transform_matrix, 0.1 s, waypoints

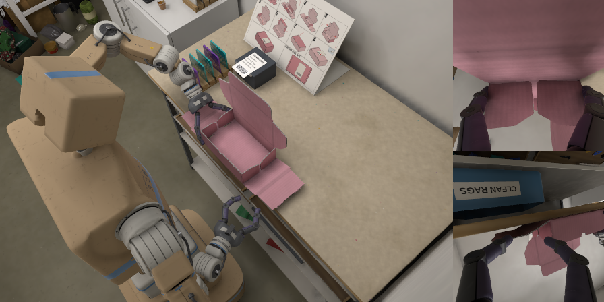R 312 -210 874, 91 37 -20, -33 92 21, 54, tips 0 -36 146, 0 35 146. L 417 89 867, 1 -74 -67, 100 0 1, 126, tips 0 91 135, 0 -71 147. Base. Camera 60 -624 1968, 25 48 -84, 79 -60 -11
right matrix: -0.261 -0.331 0.907 0.312 0.124 0.920 0.371 -0.210 -0.957 0.209 -0.199 0.874; gripper: 0.054; thumb: 0.000 -0.036 0.146; index: 0.000 0.035 0.146
left matrix: 0.006 1.000 0.006 0.417 0.668 0.000 -0.744 0.089 -0.744 0.008 -0.668 0.867; gripper: 0.126; thumb: 0.000 0.091 0.135; index: 0.000 -0.071 0.147
base: 0.000 0.000 0.000

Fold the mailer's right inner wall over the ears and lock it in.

right matrix: -0.247 -0.180 0.952 0.320 0.222 0.946 0.237 -0.201 -0.943 0.270 -0.193 0.870; gripper: 0.053; index: 0.000 0.036 0.146
left matrix: 0.005 1.000 0.012 0.418 0.674 0.005 -0.738 0.089 -0.738 0.012 -0.674 0.867; thumb: 0.000 0.066 0.146; index: 0.000 -0.027 0.151
